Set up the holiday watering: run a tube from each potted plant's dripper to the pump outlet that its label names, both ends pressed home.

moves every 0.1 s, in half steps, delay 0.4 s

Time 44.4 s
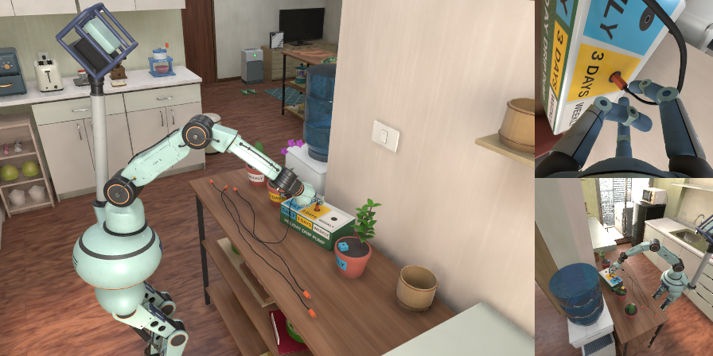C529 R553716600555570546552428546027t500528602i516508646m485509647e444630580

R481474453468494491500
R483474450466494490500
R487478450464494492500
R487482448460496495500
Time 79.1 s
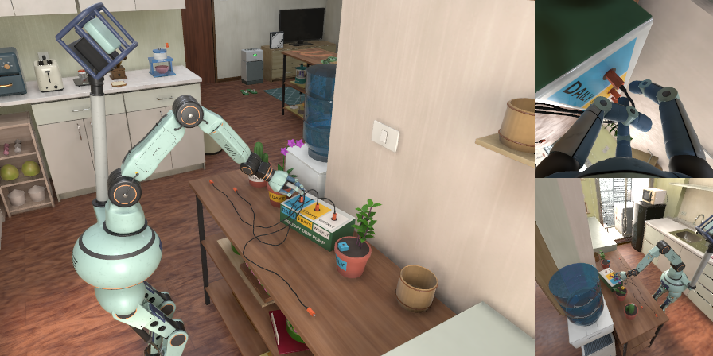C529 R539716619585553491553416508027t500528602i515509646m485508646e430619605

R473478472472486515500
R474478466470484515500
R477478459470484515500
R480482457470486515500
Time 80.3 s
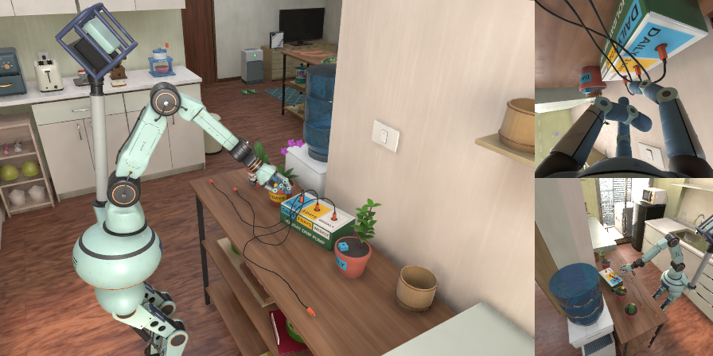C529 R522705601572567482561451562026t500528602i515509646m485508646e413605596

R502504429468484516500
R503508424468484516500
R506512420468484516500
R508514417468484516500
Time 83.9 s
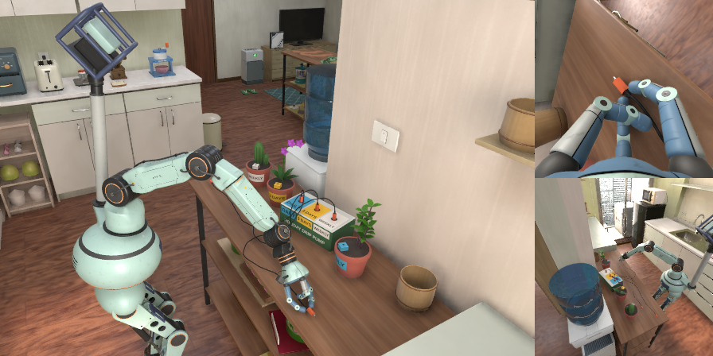C529 R538747492540570440462572558025t500528602i515507646m485507646e451648556

Ri500509502m499508502
Ri500510502m498509502
hold
Ri491495499m509495499
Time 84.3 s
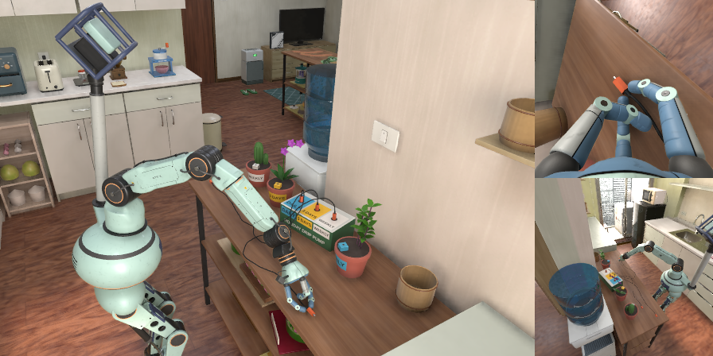C529 R538747492540569440462572558025t500528602i515507646m486507646e451648556

Ri485491491m515491491
Ri487492492m513492492
Ri492497494m508497494
Ri492501497m508501497
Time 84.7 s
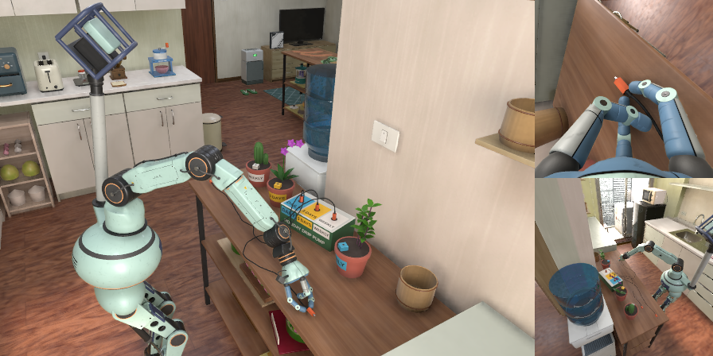C529 R538747491540569440462572558026t500528602i514509647m486509647e451648556

hold
Rt500500498i492500497
hold
hold
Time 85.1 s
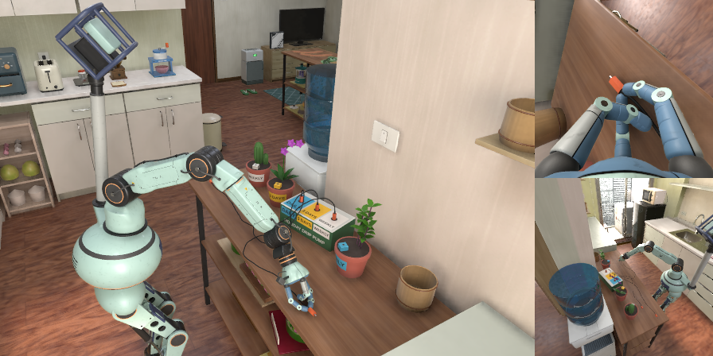C529 R538748491540570440462572558016t500528602i509502644m491502644e451649556

hold
R502488502504504497500
R507474505509510492500
R514462510514514487500
R521456515517518483500
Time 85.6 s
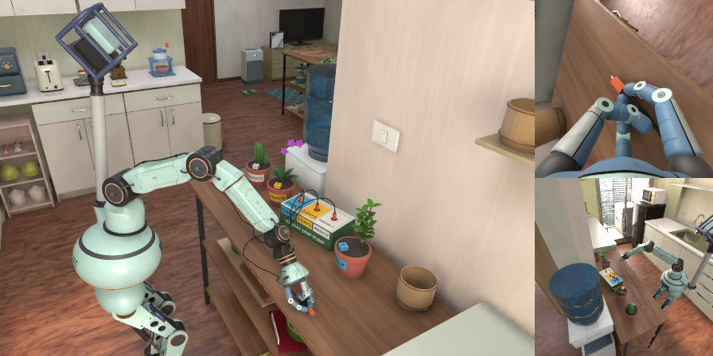C529 R538748492540570440462572558016t500528601i509503644m491504645e451649556

R524452520519520480500
R526452522521520480500
R526452522522520478500
R525456524524518477500
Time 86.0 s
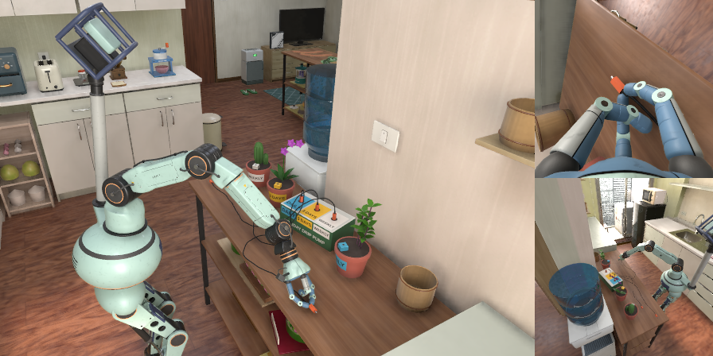C529 R539743493540571442469570565016t500528600i509503644m491504645e450646557

R523460524524516477500
R523462524526516477500
R521464525526516477500
R519464527527514479500
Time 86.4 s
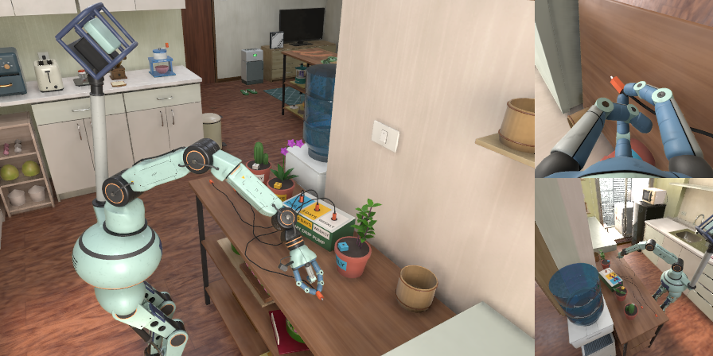C529 R545733497543573447491562578016t500528601i509503644m491504645e449642559

R517466527527512479500
R515468528529512479500
R513472528529510479500
R511474528531510480500
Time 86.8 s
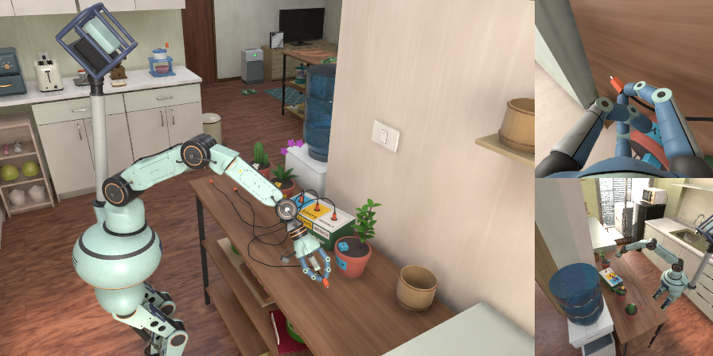C529 R550724503549575455511546588016t500528600i509503644m491504645e447638560

R511476528531510482500
R512478530532510484500
R512480530534510486500
R512482530536510487500
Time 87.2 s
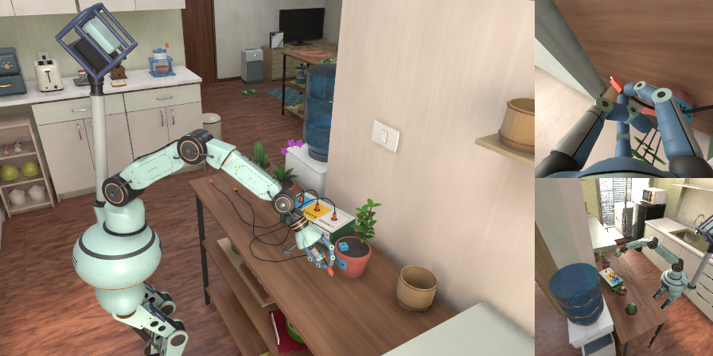C529 R554717510557574466525523594016t500528601i509503644m491504645e444634560

R512484530537510491500
R511486528535512494500
R511488527536512496500
R513488526536512498500
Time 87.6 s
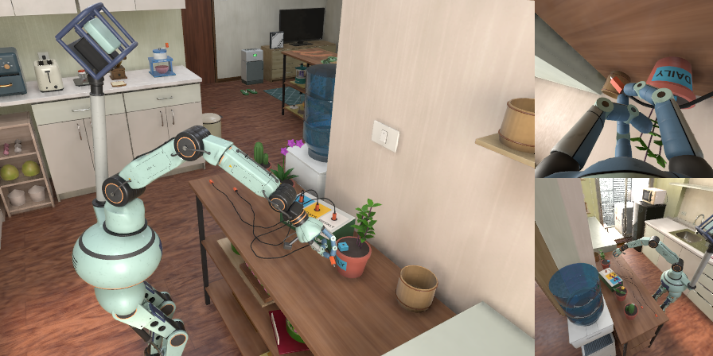C529 R556713515564574477533501594016t500528600i509503644m491504645e442632560

R514488524536512500500
R514490522535512502500
R514492522533514504500
R516492522533514504500
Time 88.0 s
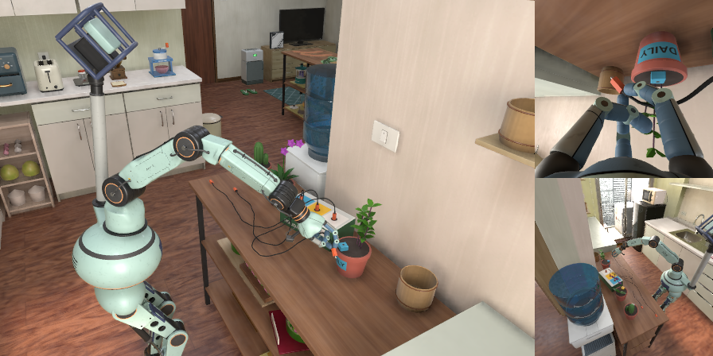C529 R559709523567574493541471586016t500528600i509503644m491504645e442632559

R518494523535514504500
R518496521535516504500
R520494519533516504500
R520496519533514504500
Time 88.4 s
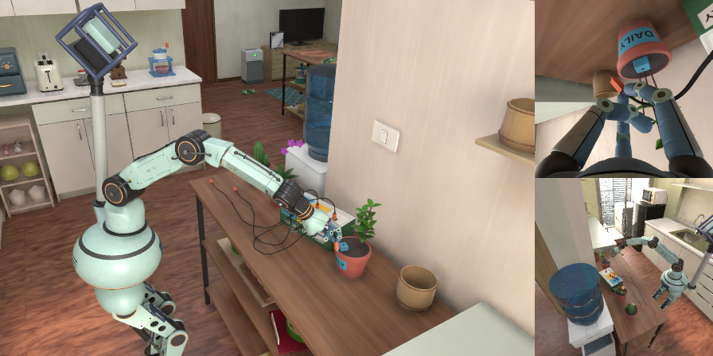C529 R562707528566575506550451571016t500528601i509503644m491504645e444635557

R521500517531514505500
R521502515527514505500
R516506511521510502500
R509508506514506501500
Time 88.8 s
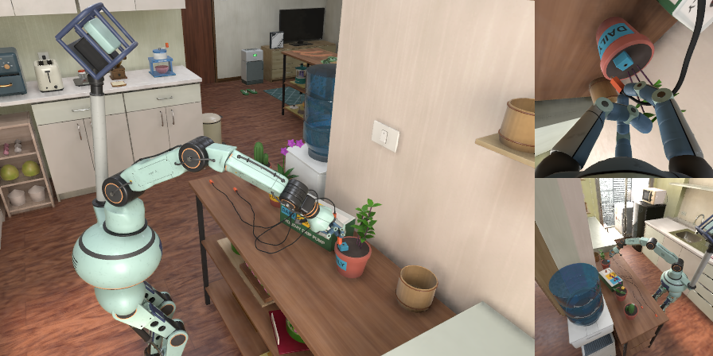C529 R566705533565574517559437550016t500528600i509503644m491504645e447641556

R505504503508504501500
hold
R502500500502500500500
hold
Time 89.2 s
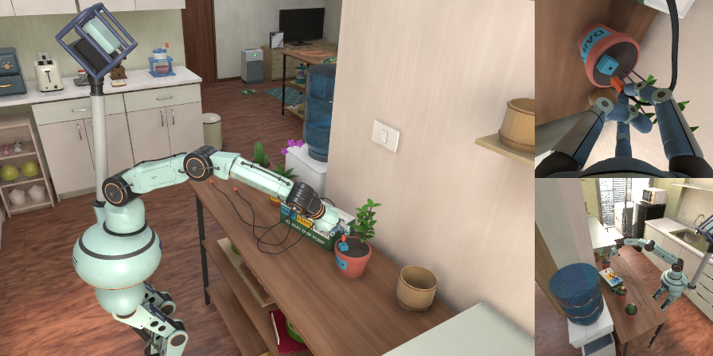C529 R570706537564572526565431530016t500528601i509503644m491504645e450648553

hold
hold
R499506504
R499514504
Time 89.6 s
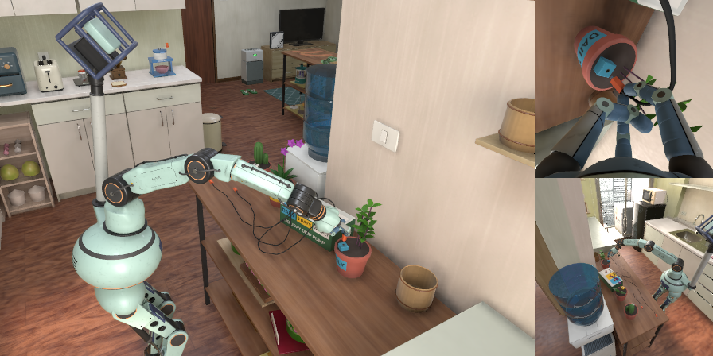C529 R571706537565571527566430527016t500528600i509503644m491504645e451650553

R499514504
R500510500
R500506500
R500508500
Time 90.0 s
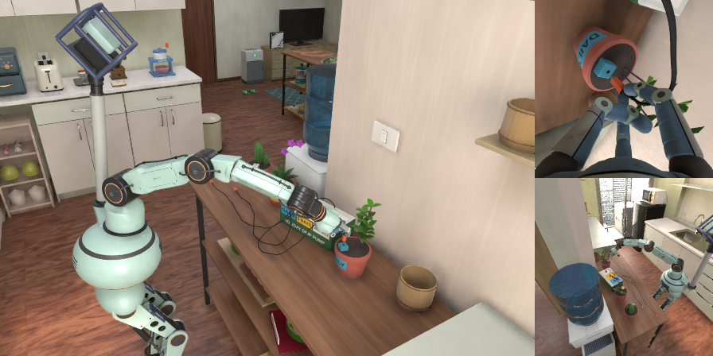C529 R571707538564571528566430526016t500528600i509503644m491504645e451650553

R500508500
R498510500
R498512498
R498516498
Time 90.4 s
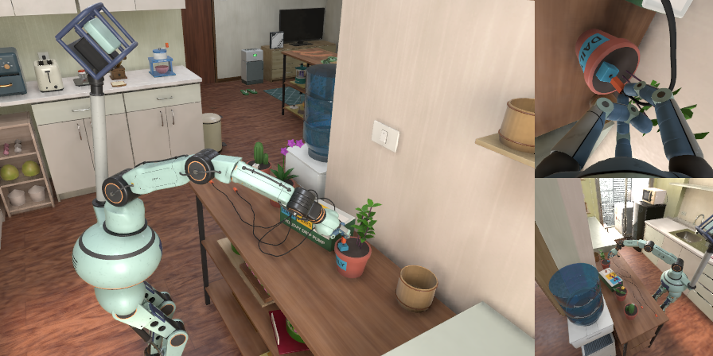C529 R571709538565571528566430526016t500528600i509503644m491504645e451650553

R500520498t500500501
R500522498m508497496
Rt500500502i492495496
Rm508495496
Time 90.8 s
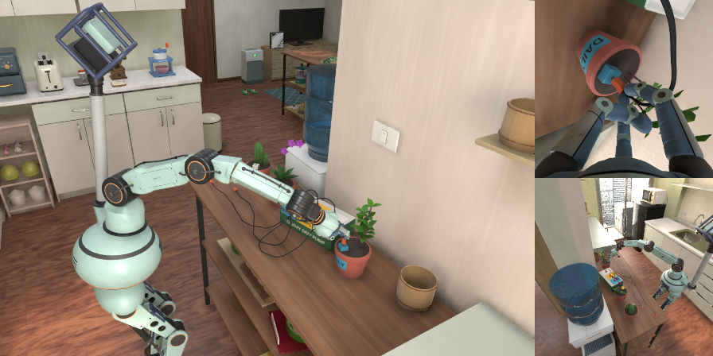C529 R570711538565571528566430526017t500528600i509505645m491505645e451650553

R502516502t500500498
Rm507494496
hold
hold
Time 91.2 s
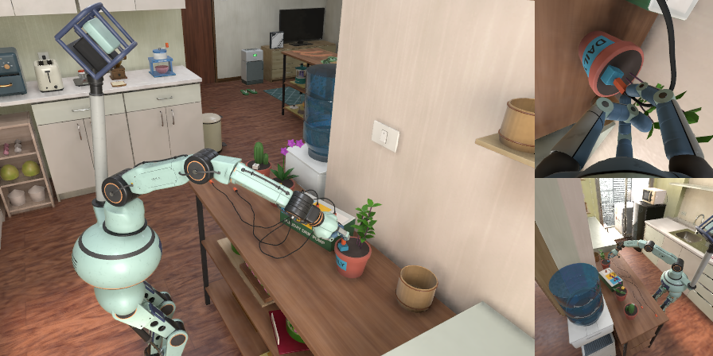C529 R570712537565571528566429526019t500528602i509507645m491508645e451650553

R502524502
R502530500
R502532500
R504528501
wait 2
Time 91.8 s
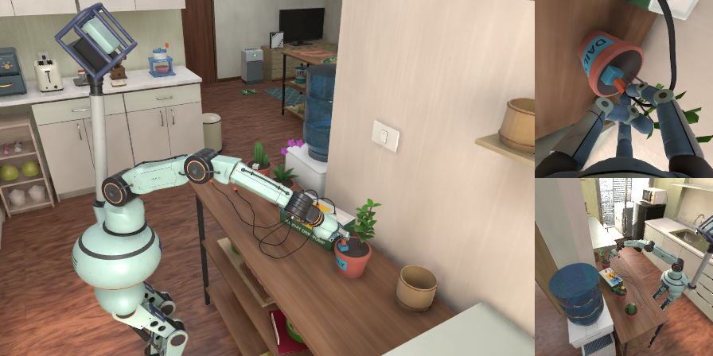C529 R570712537565570528565429526019t500528600i509507645m491508645e451650553

R500514500
R500506500
R500498502
R500492502i493491495m508491495
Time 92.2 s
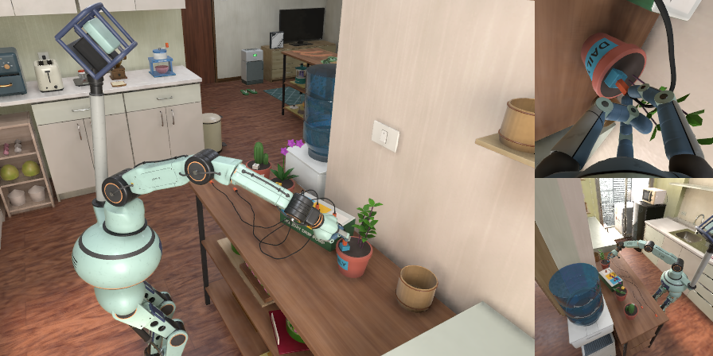C529 R570714538566570528565429526022t500528600i509511646m490511646e451650553

R498492500i492494495m508494495
R498492498t500500501i491497495m508497496
Rm509498496
Rt500500502i490497495m510497495
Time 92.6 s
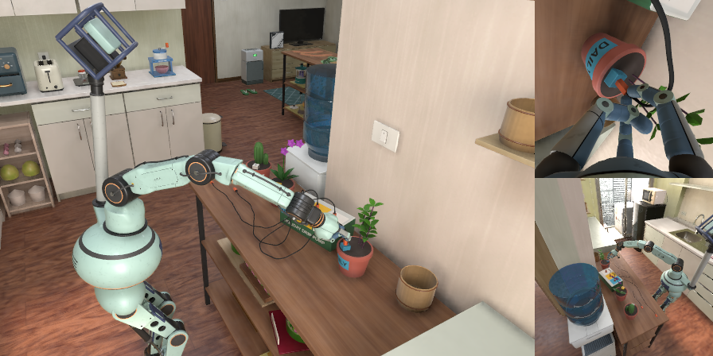C529 R571713538565571528566429526021t500528600i509510646m490510646e451651553

Rt500500502i489497494m511497494
hold
hold
hold
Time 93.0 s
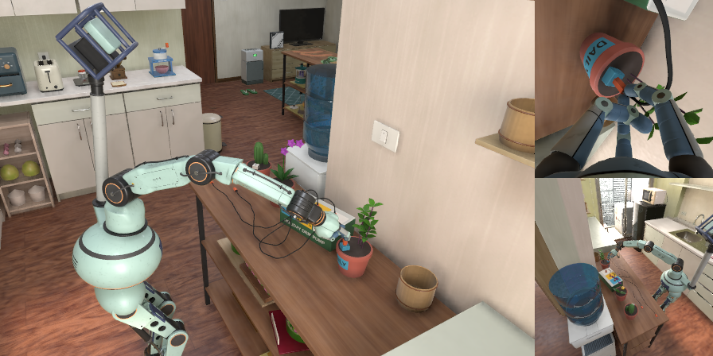C529 R571712538564571528566430526017t500528600i508505645m490506646e451651553

Rt500500497i507504499m493504499
Rt500500498
Rm493504499
Ri507504501m496503501
Rt500500501i503501502m500500502
Rt500500502i501500502
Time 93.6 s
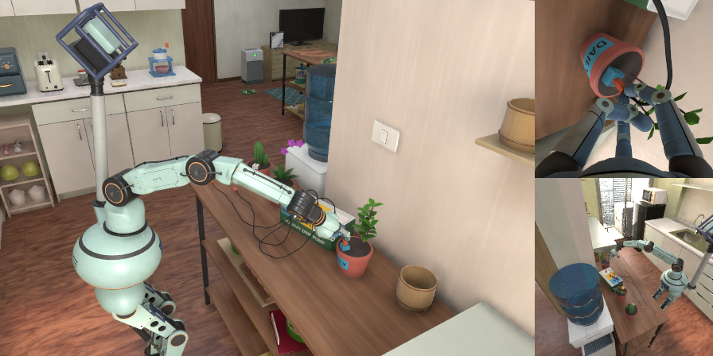C529 R571712538564571528566430526018t500528602i508505644m489506645e451651553

Ri499499502m502499501
hold
hold
hold
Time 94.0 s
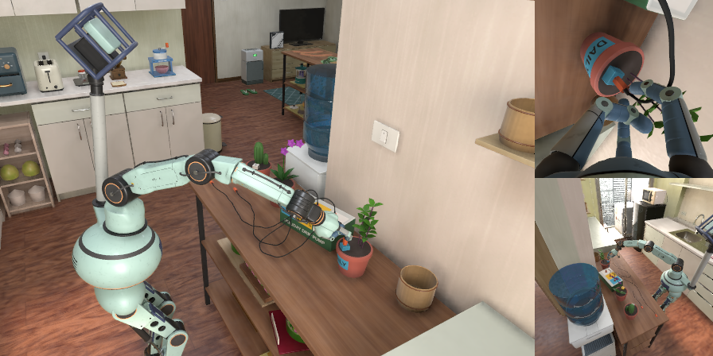C529 R571712538565571528566430526029t500528600i516510644m483510645e451650553

R498498498
R481490493
R463482486
R455476486504500501500
R454476490509502503500
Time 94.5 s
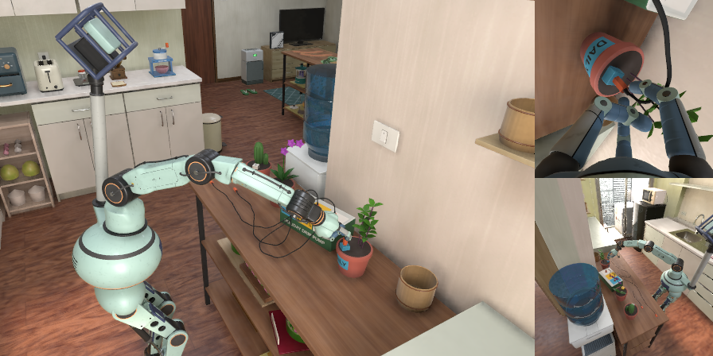C529 R571712538565571528566430526027t500528602i515509646m485509646e451650553

R445468498516502507500
R431458510522502510500
R419454527529504513500
R416456543531506517500
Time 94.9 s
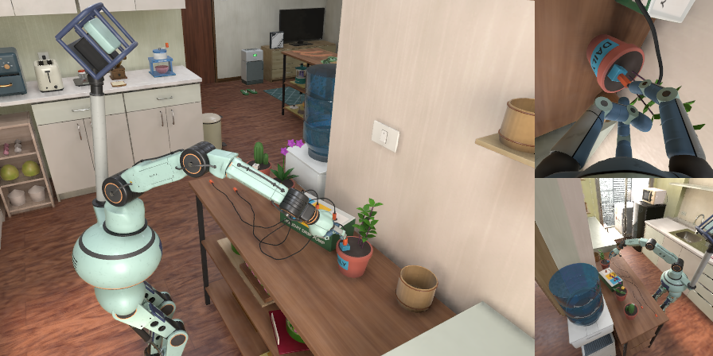C529 R564708536565571528566429525027t500528602i515509646m485509646e447642553

R418462555532508521500
R424472562531508523500
R427482572529508525500
R432488577527506528500
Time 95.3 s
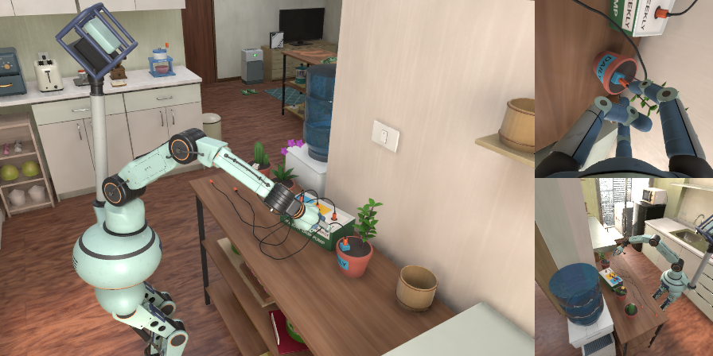C529 R550700538561570537571431512027t500528602i515509646m485509646e438629554

R435494581525508528500
R436500585524508530500
R440506588522508533500
R442512587520508533500
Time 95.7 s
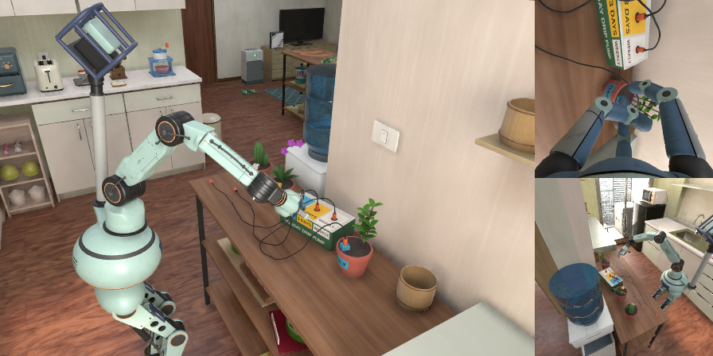C529 R535694549555569548580440495027t500528602i515509646m485509646e428617560

R447518589518510533500
R447520591518510533500
R449524592514508534500
R451526592512508534500
